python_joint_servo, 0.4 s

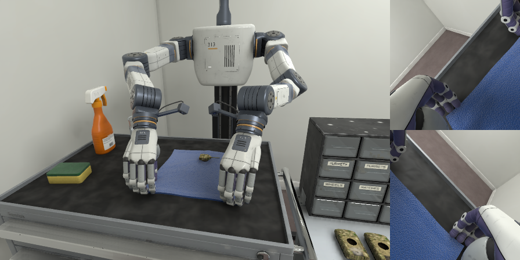R joints 80 16 -94 49 -110 45 -151, 767 -106 16, 0 0 -100, 97 23 0, 38, tips 15 20 124, 21 73 125, 4 73 125, -12 74 122, -27 76 109. L joints 63 8 -45 46 38 -59 8, 771 97 17, 0 0 -100, -96 29 0, 37, tips 15 -21 125, 21 -73 125, 4 -73 125, -12 -74 122, -28 -76 109. Torso joints 797. Base. Camera 1203 120 331, -91 -22 -35, -22 97 -4
right.servo_j([1.394, 0.284, -1.643, 0.860, -1.927, 0.779, -2.628])
right.gripper.move(0.038)
right.move_thumb(0.015, 0.020, 0.124)
right.move_index(0.021, 0.073, 0.125)
right.move_middle(0.004, 0.073, 0.125)
right.move_ring(-0.012, 0.074, 0.122)
right.move_little(-0.027, 0.076, 0.109)
left.servo_j([1.095, 0.145, -0.791, 0.805, 0.662, -1.033, 0.145])
left.gripper.move(0.037)
left.move_thumb(0.015, -0.021, 0.125)
left.move_index(0.021, -0.073, 0.125)
left.move_middle(0.004, -0.073, 0.125)
left.move_ring(-0.012, -0.074, 0.122)
left.move_little(-0.028, -0.076, 0.109)
torso.move(0.797)
base.move(0.000, 0.000, 0.000)

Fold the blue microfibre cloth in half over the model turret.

right.servo_j([1.381, 0.271, -1.642, 0.830, -1.923, 0.764, -2.644])
right.move_thumb(0.015, 0.021, 0.125)
left.servo_j([1.095, 0.135, -0.790, 0.773, 0.663, -1.011, 0.132])
left.gripper.move(0.038)
left.move_index(0.021, -0.073, 0.126)
left.move_little(-0.027, -0.076, 0.109)
